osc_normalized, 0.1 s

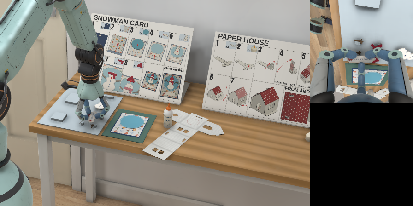R 453 59 35, 0 0 -100, 100 -6 0, 26, tips 0 -21 132, 17 8 132, -20 11 133. Base. Camera -719 -980 1014, 72 47 -50, 57 -82 5

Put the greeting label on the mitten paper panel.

[0.030, -0.075, 0.001, 0.001, 0.000, -0.236, 0.85, 0.000, 0.000, 0.000, 0.000, 0.000, 0.000, 0.000, 0.000, 0.000, 0.000, 0.000, 0.000]
